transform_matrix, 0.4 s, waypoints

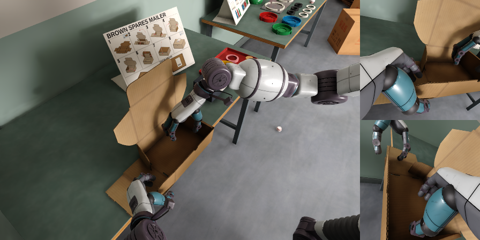R 627 14 852, 0 1 -100, 53 85 1, 70, tips 22 13 153, 30 103 155, 6 104 155. L 565 233 828, -2 -72 -70, -100 2 0, 60, tips 22 -18 153, 30 -98 154, 6 -98 155. Base. Camera 297 480 1540, 41 -54 -74, -80 -60 0
right matrix: -0.846 0.533 0.000 0.627 0.533 0.846 0.009 0.014 0.004 0.008 -1.000 0.852; gripper: 0.070; thumb: 0.022 0.013 0.153; index: 0.030 0.103 0.155; middle: 0.006 0.104 0.155
left matrix: -0.013 -1.000 -0.016 0.565 -0.698 0.021 -0.716 0.233 0.716 0.002 -0.698 0.828; gripper: 0.060; thumb: 0.022 -0.018 0.153; index: 0.030 -0.098 0.154; middle: 0.006 -0.098 0.155
base: 0.000 0.000 0.000

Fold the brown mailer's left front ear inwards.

right matrix: -0.846 0.532 -0.001 0.626 0.532 0.846 0.009 0.014 0.006 0.007 -1.000 0.797
left matrix: -0.012 -1.000 -0.016 0.565 -0.699 0.020 -0.715 0.233 0.715 0.003 -0.699 0.827; thumb: 0.022 -0.017 0.153
